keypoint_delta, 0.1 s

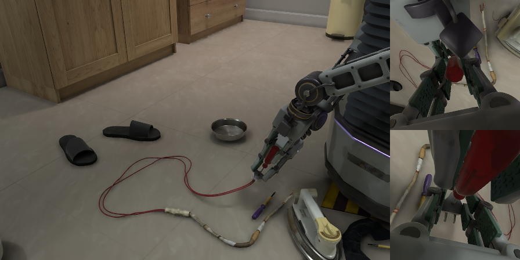R 189 649 896, -69 59 -42, -69 -37 62, 33. L 214 565 872, -32 93 19, 70 37 -62, 26. Camera 756, -1 49 87, 100 2 0

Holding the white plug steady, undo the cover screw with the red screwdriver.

R500500500477488521522512480 L499501501481491516518510484
